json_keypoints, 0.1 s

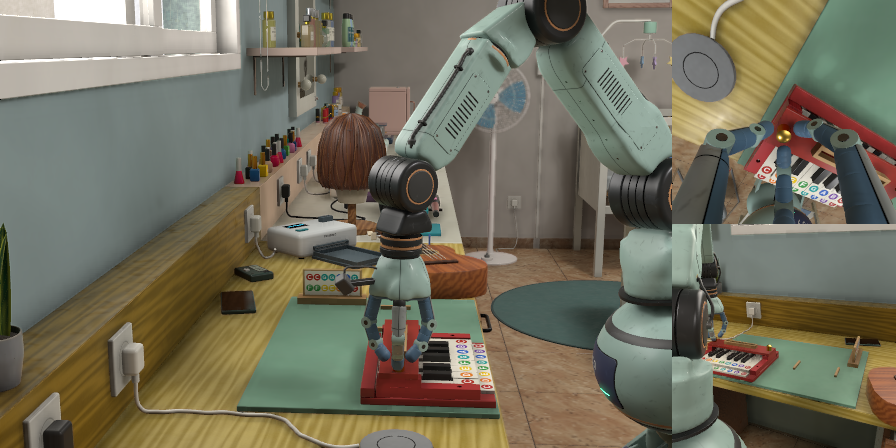R 385 257 83, 2 0 -100, 0 -100 0, 27, tips 0 -22 147, 19 10 147, -19 10 146. Base. Camera 371 1483 521, 8 -98 -20, -100 -8 -1
{"arm": {"points": [383.0, 257.2, 203.4, 385.5, 281.1, 83.4, 385.4, 233.6, 83.4], "thumb": [0.0, -22.2, 147.0], "index": [18.9, 10.5, 146.6], "middle": [-18.6, 10.5, 146.3]}, "base": [0.0, 0.0, 0.000]}

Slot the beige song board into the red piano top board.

{"arm": {"points": [383.2, 255.0, 212.4, 385.7, 278.5, 92.4, 385.6, 231.7, 92.4], "thumb": [0.0, -21.2, 146.0], "index": [18.7, 10.4, 146.4], "middle": [-18.9, 10.5, 146.2]}}
